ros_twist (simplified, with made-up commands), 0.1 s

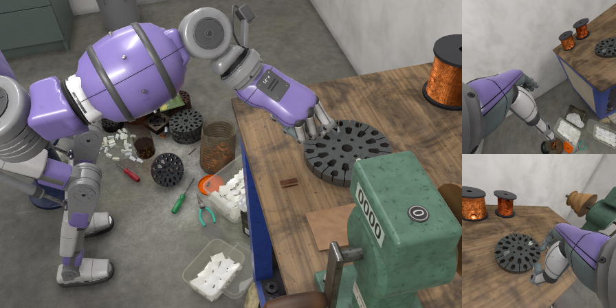R 612 -464 81, 27 13 -95, 66 -75 8, 18, tips 17 23 106, 17 69 108, 6 43 74, -10 40 66. L 481 -61 242, 0 0 -100, -100 0 0, 96, tips 15 12 123, 21 -106 124, 4 -106 125, -13 -107 122. Camera 442 -985 589, 7 70 -71, 98 -18 -8

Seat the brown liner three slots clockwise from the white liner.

right_twist: {linear: {x: -0.052, y: -0.035, z: -0.009}, angular: {x: 0.16, y: -0.17, z: -0.64}}
right_gripper: {position: 0.017}
right_thumb: {thumb_x: 0.000, thumb_y: 0.016, thumb_z: 0.000}
right_index: {index_x: 0.000, index_y: 0.000, index_z: 0.000}
right_middle: {middle_x: 0.000, middle_y: 0.000, middle_z: 0.000}
right_ring: {ring_x: 0.000, ring_y: 0.000, ring_z: 0.000}
left_twist: {linear: {x: 0.000, y: 0.000, z: 0.000}, angular: {x: 0.00, y: 0.00, z: 0.00}}
left_gripper: {position: 0.096}
left_thumb: {thumb_x: 0.000, thumb_y: 0.000, thumb_z: 0.000}
left_index: {index_x: 0.000, index_y: 0.000, index_z: 0.000}
left_middle: {middle_x: 0.000, middle_y: 0.000, middle_z: 0.000}
left_ring: {ring_x: 0.000, ring_y: 0.000, ring_z: 0.000}
